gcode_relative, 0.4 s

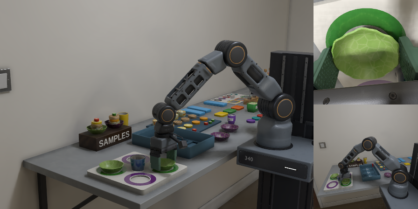R 490 -247 40, 0 1 -100, 100 -1 0, 85. Base. Camera 1671 630 609, -77 -59 -23, -61 79 1

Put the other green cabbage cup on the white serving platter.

G91 G1 X0.2 Y0.1 Z-0.8 A0.0 B0.0 C0.0 S94.0
